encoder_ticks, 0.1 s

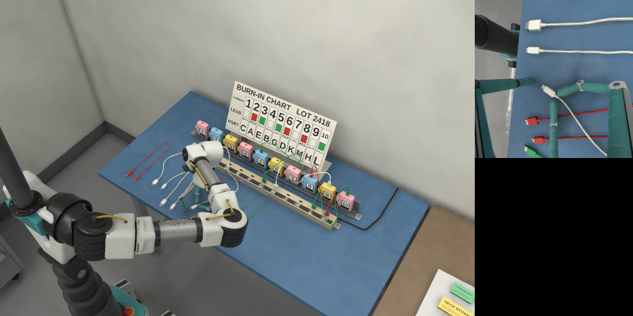R joints 72 44 -84 106 93 -89 82, 478 -152 764, -32 12 -94, 87 -34 -34, 38, tips 0 -47 184, 12 7 168, -13 7 167. Torso joints 317. Base. Camera -272 -955 2300, 52 40 -75, 57 -82 -4
2872,2550,1089,3250,3101,1039,2978,38,0,-47,184,12,7,168,-13,7,167,317,0,0,2048

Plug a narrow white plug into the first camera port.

2868,2550,1088,3248,3098,1044,2976,40,0,-51,186,13,7,168,-13,7,167,317,0,0,2048
